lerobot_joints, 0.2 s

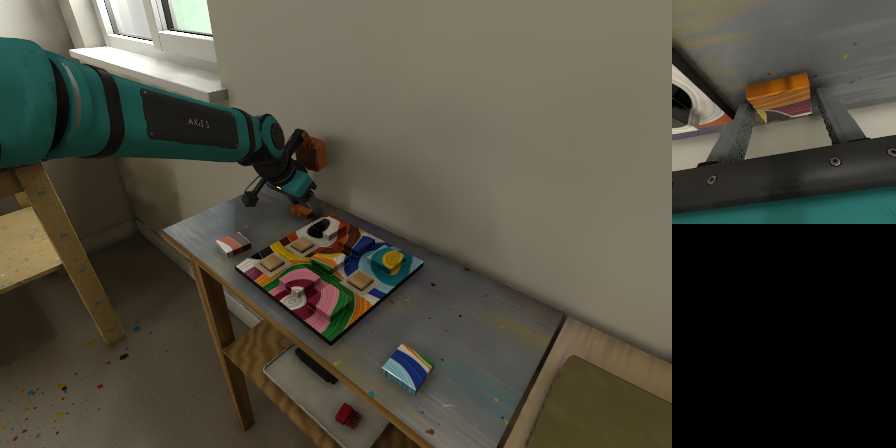R joints -15 11 104 -17 37 30, 831 163 18, 52 -4 -85, 8 100 0, 65. Camera 282 -316 448, 68 49 -55, 58 -81 0
{"j1.pos": -14.8, "j2.pos": 10.7, "j3.pos": 103.6, "j4.pos": -16.7, "j5.pos": 36.6, "j6.pos": 30.0, "grip.pos": 59}

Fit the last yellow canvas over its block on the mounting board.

{"j1.pos": -14.8, "j2.pos": 10.7, "j3.pos": 103.6, "j4.pos": -16.7, "j5.pos": 36.6, "j6.pos": 30.0, "grip.pos": 38}
